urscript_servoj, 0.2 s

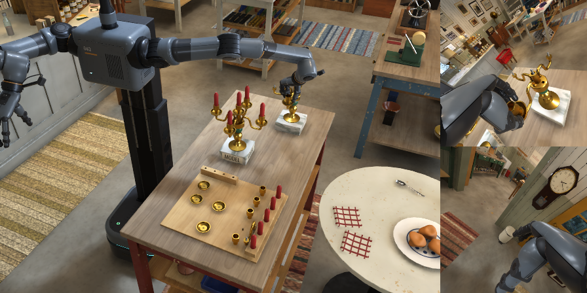R joints 79 44 -46 90 -123 92 -128, 606 -26 424, 0 0 -100, 100 0 0, 96, tips 17 -13 122, 29 106 123, 6 107 125, -18 107 121. L joints -39 105 -103 54 14 78 -69, -224 717 239, -5 2 -100, 61 79 -2, 34, tips 17 -22 124, 26 -71 125, 6 -73 124, -13 -40 66. Torso joints 792. Base. Camera 1337 959 1205, -73 -27 -63, -35 94 0
servoj([1.3729, 0.7754, -0.8070, 1.5627, -2.1530, 1.6058, -2.2288]) # right
rq_move(0) # right
set_thumb([0.017, -0.013, 0.122]) # right
set_index([0.029, 0.106, 0.123]) # right
set_middle([0.006, 0.107, 0.125]) # right
set_ring([-0.018, 0.107, 0.121]) # right
servoj([-0.6749, 1.8378, -1.8023, 0.9395, 0.2444, 1.3625, -1.2084]) # left
rq_move(165) # left
set_thumb([0.017, -0.022, 0.124]) # left
set_index([0.026, -0.071, 0.125]) # left
set_middle([0.006, -0.073, 0.124]) # left
set_ring([-0.013, -0.040, 0.066]) # left
set_torso([0.792])
set_base([0.000, 0.000, 0.0000])

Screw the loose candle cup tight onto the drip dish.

servoj([1.3724, 0.7755, -0.8074, 1.5610, -2.1535, 1.6045, -2.2302]) # right
servoj([-0.6930, 1.7879, -1.8156, 0.8619, 0.3014, 1.4572, -1.1421]) # left
rq_move(166) # left
set_index([0.025, -0.071, 0.124]) # left
set_ring([-0.013, -0.041, 0.066]) # left
set_base([0.000, 0.000, 0.0002])
